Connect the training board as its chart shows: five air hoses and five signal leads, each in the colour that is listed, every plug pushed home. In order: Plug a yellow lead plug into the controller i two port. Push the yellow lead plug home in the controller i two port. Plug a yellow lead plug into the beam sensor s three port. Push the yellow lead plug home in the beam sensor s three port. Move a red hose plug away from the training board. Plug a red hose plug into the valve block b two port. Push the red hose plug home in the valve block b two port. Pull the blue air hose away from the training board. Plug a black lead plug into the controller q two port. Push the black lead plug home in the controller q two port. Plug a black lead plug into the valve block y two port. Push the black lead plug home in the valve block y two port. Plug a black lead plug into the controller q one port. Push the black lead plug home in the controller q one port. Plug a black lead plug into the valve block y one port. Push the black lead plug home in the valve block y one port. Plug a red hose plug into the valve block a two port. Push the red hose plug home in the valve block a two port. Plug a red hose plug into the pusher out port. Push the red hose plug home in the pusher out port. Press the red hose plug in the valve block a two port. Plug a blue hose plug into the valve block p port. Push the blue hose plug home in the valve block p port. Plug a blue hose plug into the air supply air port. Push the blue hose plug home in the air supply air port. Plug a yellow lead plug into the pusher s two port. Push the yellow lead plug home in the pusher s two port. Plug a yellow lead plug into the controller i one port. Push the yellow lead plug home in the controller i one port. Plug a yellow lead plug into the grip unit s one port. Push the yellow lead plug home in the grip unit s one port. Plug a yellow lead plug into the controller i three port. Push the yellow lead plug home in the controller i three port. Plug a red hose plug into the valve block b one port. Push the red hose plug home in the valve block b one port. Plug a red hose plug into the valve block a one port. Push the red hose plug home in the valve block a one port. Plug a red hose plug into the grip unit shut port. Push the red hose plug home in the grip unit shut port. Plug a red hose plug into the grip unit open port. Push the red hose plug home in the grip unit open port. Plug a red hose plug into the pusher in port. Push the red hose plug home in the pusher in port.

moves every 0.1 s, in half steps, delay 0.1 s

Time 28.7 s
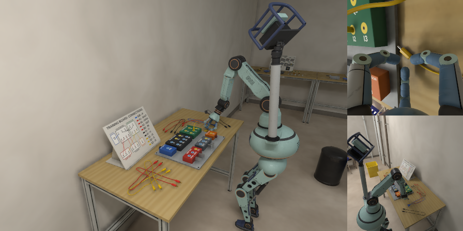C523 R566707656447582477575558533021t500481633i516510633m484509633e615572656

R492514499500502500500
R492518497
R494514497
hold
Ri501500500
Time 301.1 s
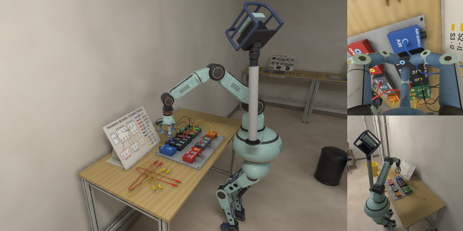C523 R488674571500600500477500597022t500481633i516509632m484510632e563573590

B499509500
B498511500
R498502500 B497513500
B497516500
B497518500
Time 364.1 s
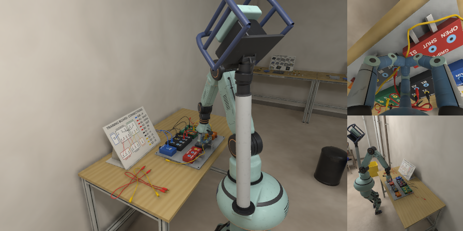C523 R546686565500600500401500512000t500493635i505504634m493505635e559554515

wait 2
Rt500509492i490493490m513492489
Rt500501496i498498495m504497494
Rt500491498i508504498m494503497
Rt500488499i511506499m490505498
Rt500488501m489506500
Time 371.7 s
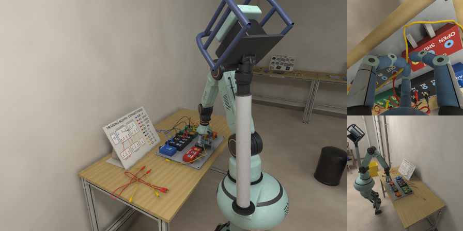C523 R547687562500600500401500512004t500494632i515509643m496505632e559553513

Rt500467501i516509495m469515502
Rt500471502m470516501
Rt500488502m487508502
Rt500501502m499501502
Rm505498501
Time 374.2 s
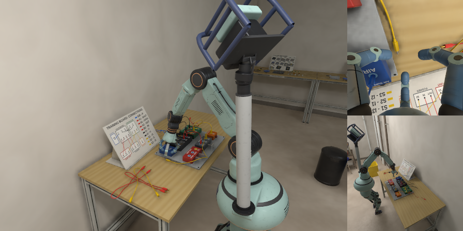C523 R485699548478597490410476462053t500465636i530517636m470517635e533568516

hold
R502500500500500500500
hold
hold
R500516502
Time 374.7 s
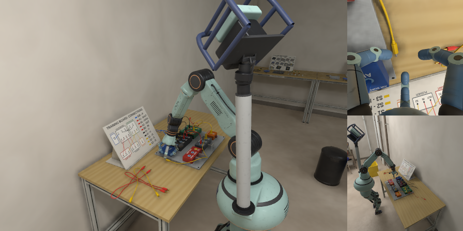C523 R485699548478597491411476462053t500465636i530517636m470517635e533568516

R499530506
R497532506
R496526499
R495518495
R491512495
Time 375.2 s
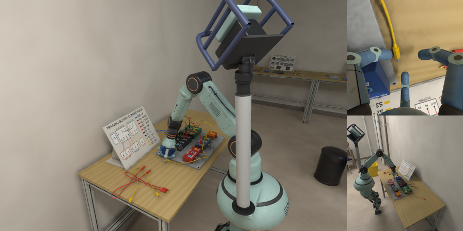C523 R484706548478597490411476462053t500465636i530517636m470517635e530572519

R489510494
R487508494
R487506490
R486506486
R484504482
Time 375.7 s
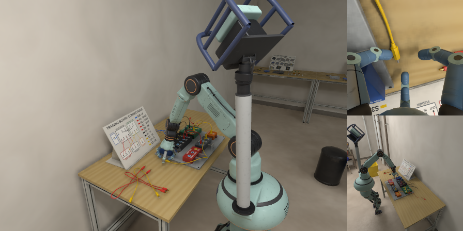C523 R482708547478597491411476462053t500466636i530517636m470517635e528574519

R483502479
R483500478
R485500478
R487500478
R489498480
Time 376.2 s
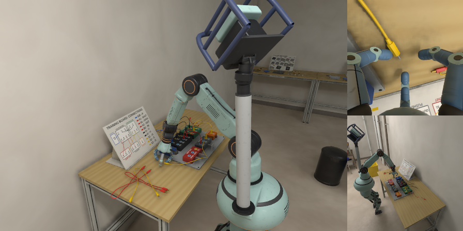C523 R477709540478597491411476462053t500465636i530517636m470517635e525574515

R495492491
R500482500
R502466502
R502458500
R500472500
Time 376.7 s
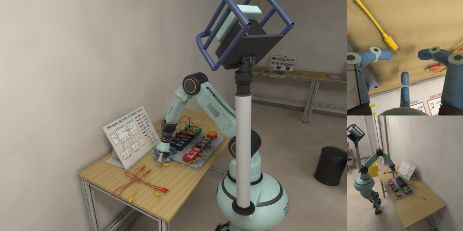C523 R476703539478597491411476462053t500465636i530517636m470517635e527569513

R500490500
hold
hold
hold
R504500499496518501500t500501499i498499497m502499497
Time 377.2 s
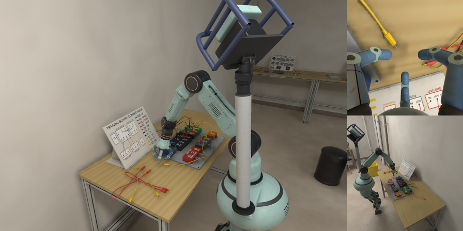C523 R476701539478597491411476462053t500465636i530517636m470517635e528569512

R508498499492540501500t500512497i490494497m511494497
R512498500490556501500i490494497
R514500498486568500500i491495499m509495499
R517500496482576502500i495497499
R516498498481580504500t500504500i496498500m504498500
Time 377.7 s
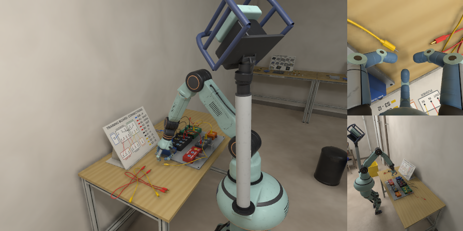C523 R479701538473596493404474508029t500477633i520511633m481511633e530567512

R516498498479582503500t500506498i497498498m502498498
R517498496477580503500t500503500i498499500m502499500
R517498496475580505500t500502498i494497497m505497497
R516498498475580507500t500498501i500500501m499500501
R516500498475580507500t500499501m499500501
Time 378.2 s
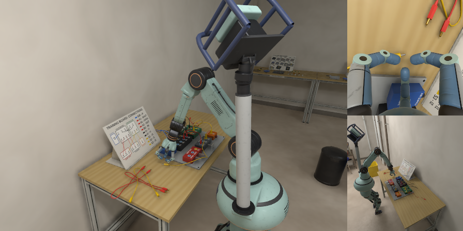C523 R483700538465594496439480577019t500482632i514509631m485509631e534564512

R517500496473578506500m498501502
R517498496473576506500
R516498498471576508500
R516498498468576510500
R514498498468576510500
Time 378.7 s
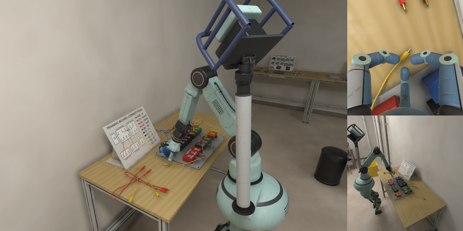C523 R487699537457590500509504600022t500480633i516510633m483509633e536562512

R515500496468576510500
R517500496466576510500
R516498498464574511500
R516498498464574511500
R517500496462572513500
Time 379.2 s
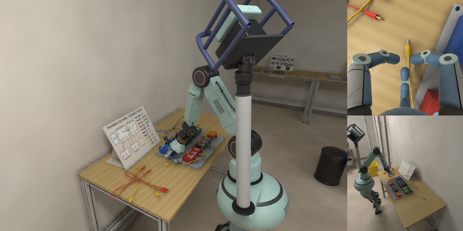C523 R491699537450587505568536564022t500480633i516510633m483509633e538562513

R515500496464568513500
R512500498470554510500
R508498499477540507500
R510500499477540507500
R512500498475546509500
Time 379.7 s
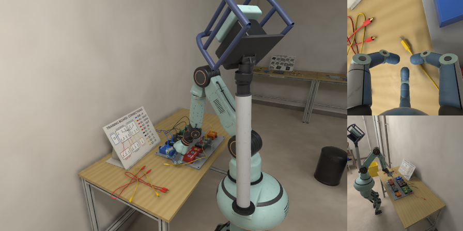C523 R494699536445583508584554509022t500480633i516510633m483509633e540562514

R508500497481532508500
hold
hold
hold
R487506504
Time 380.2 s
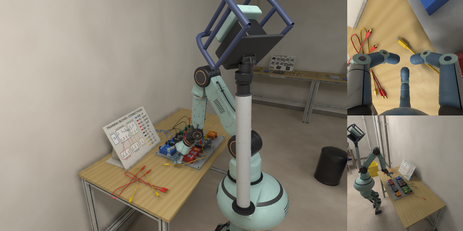C523 R496699536443582509581557487022t500480633i516510633m483509633e540562515

R475512509
R466520510
R466526510500500498500
R471530508
R477532507
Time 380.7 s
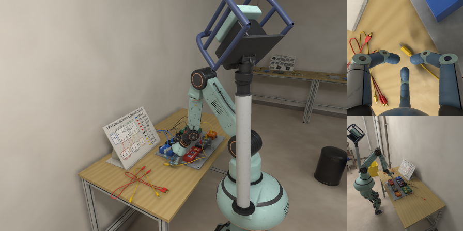C523 R488704538444582509582557487022t500480633i516510633m483509633e534568517

R485524504
R492516503
R496516501
R496518499
R498514500
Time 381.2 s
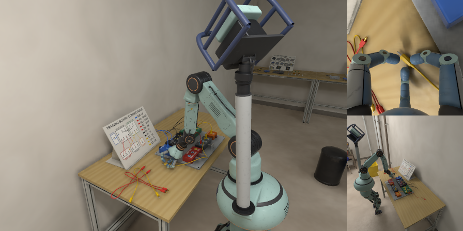C523 R485710539444583509582556487022t500480633i516510633m483509633e530573520

hold
Rm500501500
hold
Rt500506499i496499500m505499500
hold
R500504502500498500500t500505500
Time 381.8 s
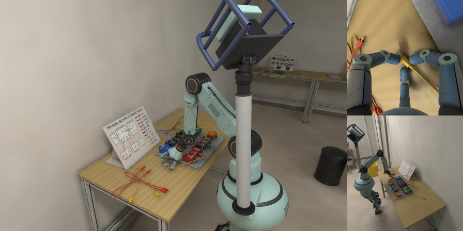C523 R485711539444583509582556487015t500485632i514507632m486507632e530573520

Rt500501500m502500500
R500502500t500501499i498499498m502500498
Rt500502498i497498497m504499497
hold
R500504500t500502499i496498498m504498498
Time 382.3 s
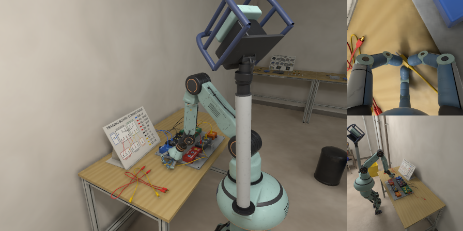C523 R485711539444583508582556488012t500486631i513506631m487506631e530573520

Rt500502500i495498498m505498498
hold
R498506500m505499497
Ri494499497
Ri495499497
hold
R498504500
R498496500i493499496m506499496
